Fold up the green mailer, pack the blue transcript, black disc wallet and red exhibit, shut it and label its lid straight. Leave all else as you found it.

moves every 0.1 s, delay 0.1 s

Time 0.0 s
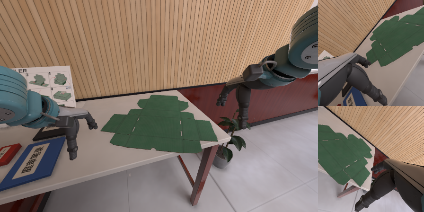C530 R553548325500600500498500600096t515488623i521606624m504606625e614531274 L442567318500600500501500400096t515512623i521394624m504394625e378545268 E498530

hold
Lm500502500
Li498500500m500519499
Li496500500m500544485
Li495500500m501556462
Lm502542456
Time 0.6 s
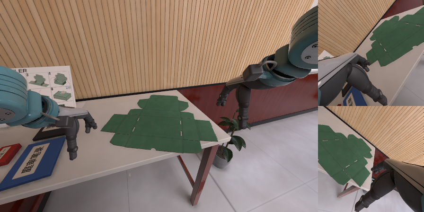C530 R553548325500600500498500600096t515488623i521606624m504606625e614531274 L442567318500600500501500400081t515512623i518394624m504438610e378545268 E498530

Li498500500m502519468
hold
Lm500501493
Lm500500495
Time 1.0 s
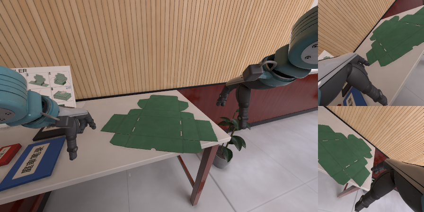C530 R553548325500600500498500600096t515488623i521606624m504606625e614531274 L442567318500600500502500400072t515512623i516395624m506457579e378545268 E498530

Rm500498500
Ri498500500m500481499
Ri496500500m500456485
Ri495500500m501444462
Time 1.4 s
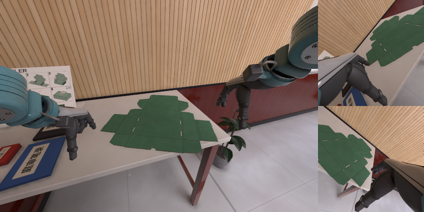C530 R553548325500600500498500600096t515488623i520606624m504595625e614531274 L442567318500600500502500400072t515512623i516395624m506456574e378545268 E498530

Rm502458456
Ri498500500m502481468
hold
Rm501498493
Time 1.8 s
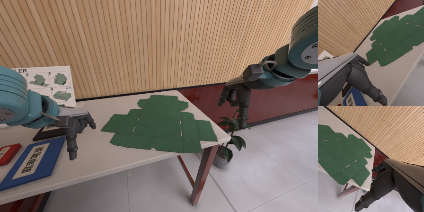C530 R553548325500600500498500600072t515488623i516605624m506544579e614531274 L442567318500600500502500400072t515512623i516395624m506456574e378545268 E498530

Rm500500495
R500498500 L500498500
R500493499e498500501 L500493499e502499500
R500487498e496497501 L500487499e504496499
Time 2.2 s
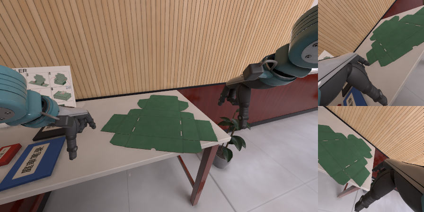C530 R553548326500600500498500600072t515488623i516605624m506544574e614532274 L442567318500600500502500400072t515512623i516395624m506456574e379546269 E498530

R500482498501500500500e496491499 L500482499501500500500e504491497
R500479499e495487499 L500479499e505487497
R500474500e493485499 L500475499e506484498
R500473500e493483499 L500473500e506482498
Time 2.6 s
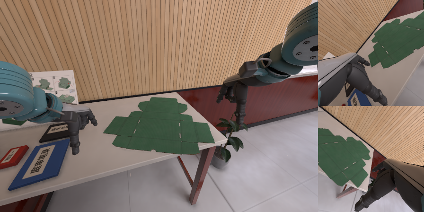C530 R553547329500600501498499600072t515488623i516605624m506544574e612536278 L442566322500600501502501400072t515512623i516395624m506456574e380550272 E498530

R500477499e495483497 L500476500e505483497
R500480500e496483496 L500479500e504483496
R500480500e496483496 L500480500e504483495
R500479500e496482496 L500479500e504482495
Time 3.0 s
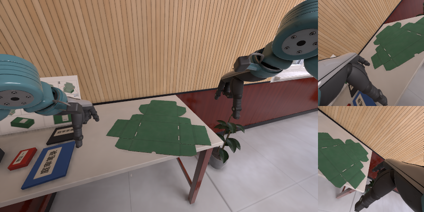C530 R553547335500600501498499600072t515488623i516605624m506544574e609537282 L442565327500600500501500400072t515512623i516395624m506456574e382551276 E498530

R500478500e496482496 L500479500e504482495
R500479500e496482496 L501479500e504482495
R500479501e496482496 L500479500e504481495
R500479501e496481496 L500479500e503481495
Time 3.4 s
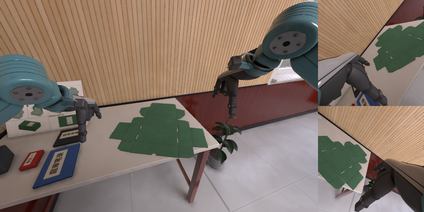C530 R553547339500600501498499600072t515488623i516605624m506544574e608539285 L442566332500600500502500400072t515512623i516394624m506456574e384553279 E498530

R500480500e496482496 L500479500e504482496
R500480500e496483496 L500480501e504483496
R500480501e496483497 L500480501e504482496
R500480501e495483497 L500480500e504483496
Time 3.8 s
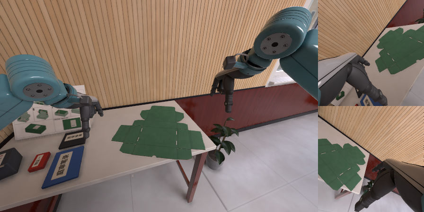C530 R553547343500600501498499600072t515488623i516605624m506544574e606541288 L442566336500600500502500400072t515512623i516394624m506456574e385555281 E498530

R500480501e495483497 L500480500e504483496
R499479500e495483498 L500480501e505483497
R500481500500500500500e494485498 L500481501e505485498
R500486501e495488498 L500485501e505487497
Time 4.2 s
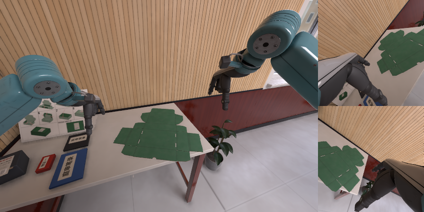C530 R553548348500600500498500600072t515488623i516605624m506544574e603542291 L442567341500600500502500400072t515512623i516394624m506456574e388556284 E498530

R500491501e496492498 L500491501e504491497
R500496501500500500500e496499500 L500496500499500500500e503498499
R500500501 L500500500
L500500501
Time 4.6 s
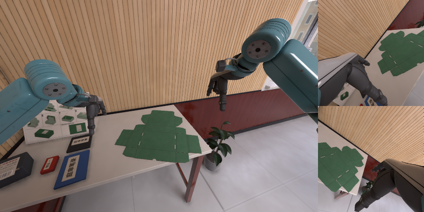C530 R553551350500600500498500600072t515488623i516605624m506544574e602545293 L442569343500600500502500400072t515512623i516394624m506456574e389559285 E498530

hold
hold
hold
B504498502
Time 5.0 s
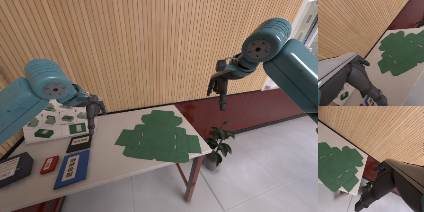C530 R553550350500600500498500600072t515488623i516605624m506544574e602546293 L442569343500600500502500400072t515512623i516394624m506456574e389559285 E498530

B513494507
B523489513
B533485518
B541481522
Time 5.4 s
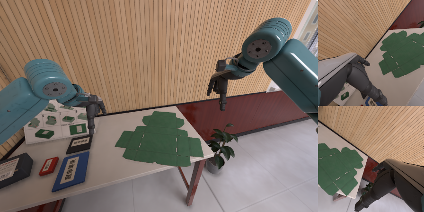C530 R553550350500600500498500600072t515488623i516605624m506544574e602546293 L442569343500600500501500400072t515512623i516394624m506456574e389559285 E498530

B548478526
B553476529
B557475531
B558474532
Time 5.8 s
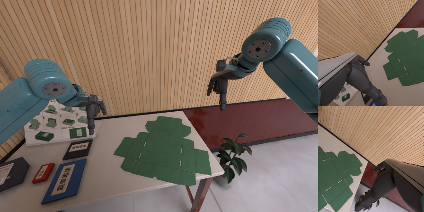C530 R553550350500600500498500600072t515488623i516605624m506544574e601546288 L442569343500600500501500400072t515512623i516394624m506456574e388559283 E498530

B558475531
B555476530
B550478528
B544480524
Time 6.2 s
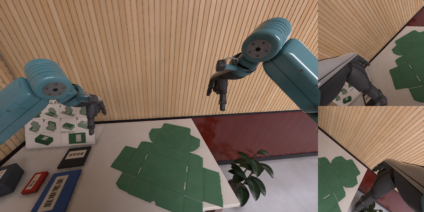C530 R553550350500600500498500600072t515488623i516605624m506544574e601545288 L442569343500600499501499400072t515512623i516394624m506456574e389559283 E498530

B537483520
B528487516
B518492510
B508496504
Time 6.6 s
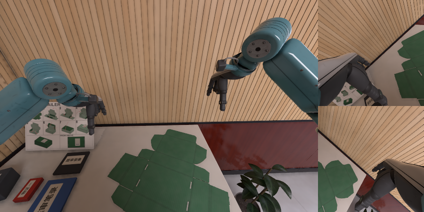C530 R553551350500600500498500600072t515488623i516605624m506544574e601545292 L442569342500600499502499400072t515512623i516394624m506456574e389559284 E498530

hold
hold
hold
hold
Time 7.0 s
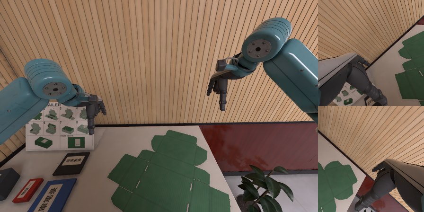C530 R553550350500600500498500600072t515488623i516605624m506544574e602545293 L442569343500600500501500400072t515512623i516394624m506456574e389559285 E498530

hold
hold
R504520491499500500500t500502500i500499500e514505490 L504521506499507501500t500498500i500501500
R508541482498501500500t500507501i499493501e525514481 L508543513497515501500t500493502i500507502
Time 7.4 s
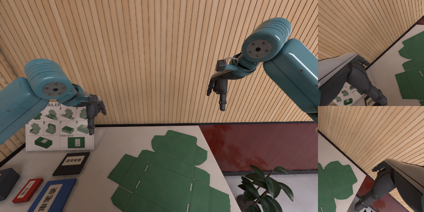C530 R553551350500600500498500600072t515488623i516605624m506544574e602546293 L442570343500600500500500400072t515512623i516395624m506456574e389559285 E498530

R510550479497501500500t500512501i499489501e526522478 L511552515496518501500t500488501i500511501
R509549479497500500500t500513500i500486499e522523478 L511551515497518501500t500486500i500514499
R509549479497500500500t500513495i500486492e520521477 L510551515497518501500t500489497i500512495
R510549479496501500500t500513487i500486485 L510551515497518501500t500491492i500512487
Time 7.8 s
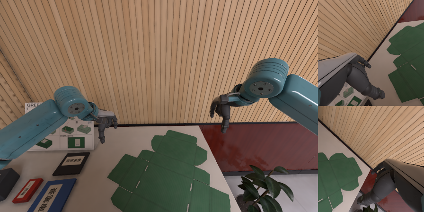C530 R557572340500600497499503600051t515501624i515591624m506544574e612554284 L446592349497600494474494404051t516498624i516409625m506456574e390567283 E498530

R510549479496501501500t501512484i501489485 L510551515497518501500t500489484i500512484
R509549479497500501500t500509487i500496492 L510551515497517502500t500490485i500510487
R509548479497500500500t500505493i501497496 L510550514497517502500t499495491i500503494
R509548479497501500500t499501500i500499500 L511550514497518501500t500495496i500502499
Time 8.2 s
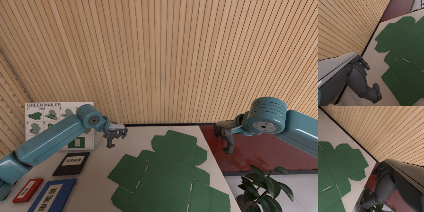C530 R561596330500600491500509600029t516516607i516578609m506544574e621563270 L451617356492599489447487416030t516485608i516424607m506456574e398577285 E498530

R509549479497501500500t501509498i502490496m500500498 L510551515497518501500t500499501i500502500
R510549479497501500500t500502499i500499499m500499500 L509547514497516501500t500495500i501507498m500500498
R510549479497501500500t501507497i501493497m500500498 L506529508499510501500t500499500i500501500m500501500
R509548479497500500500t500497500i499504501m500500501 L503510503t501496498i501504499m500500499
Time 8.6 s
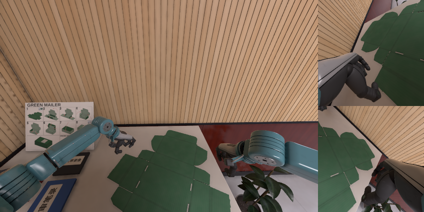C530 R565615322500599487501513599022t516521606i517573607m506543574e624566262 L454635361488598487431482430025t516482608i517428607m506456573e407580288 E498530

R509548478497500500500 Lt501500498i500496501m500500501
R509545480497501500500
R506528488 L499499500500500500500
R502510496 Li499499500
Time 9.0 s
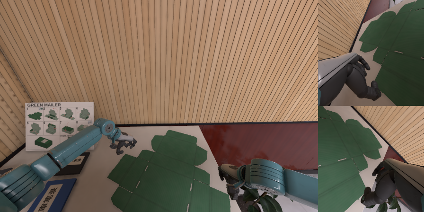C530 R568635313500598483502517598026t516519606i516575607m506543574e626570254 L455636361488598488430483431025t517481606i517425607m506457574e409581289 E498530

hold
hold
E501502
E504518
E510544
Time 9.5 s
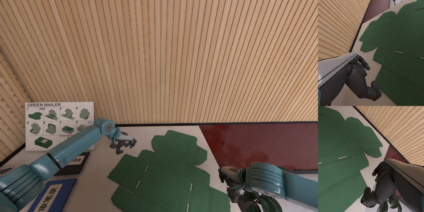C530 R569635312500599483502517598026t516519607i516575607m506543574e627570253 L455635362488598488430483431026t517481606i516425607m506457574e409581289 E499530

E515566
E517569
E512551
hold
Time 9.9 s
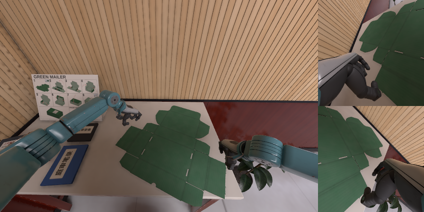C543 R573631310499599483508517598026t516519607i516575607m506543574e628566248 L462631365487598489426483435026t517481606i516425607m506457574e412577295 E502543

hold
hold
hold
hold
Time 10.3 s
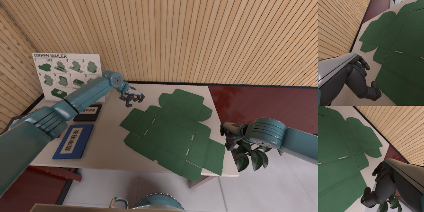C549 R575629309498599483510517598026t516519607i516575607m506543574e628564246 L465629367487598489425483436026t517481606i516425607m506457574e414575298 E503549

hold
R502514503 L502514503
R504527506 L503527506
R503533506 L503533506
R502531504 L502531504
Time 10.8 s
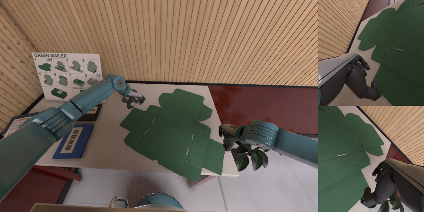C549 R576639311498598482510518598026t516519607i516575607m506544574e626568247 L466638369487598489425482436026t517481606i516425607m506457574e419577299 E503549

R501524502 L501525501
R500516500 L500516499
R500508498500497500500 L496508489500497500500
R500503496500495500500 L492503477500495500500
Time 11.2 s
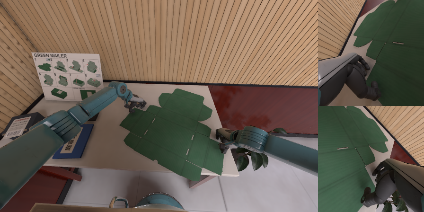C549 R576646312498598483509517598026t516519607i516575607m506544574e625571247 L466646368487598489425483436026t517481606i516425607m506457574e422580298 E503549

R501500495500494500500 L489500470500494500500e463507481
R501500495500494500500 L490500469500494500500
R501500495500494500500 L491501470500494500500
R500500495500494500500i500499501 L491501470500493500500
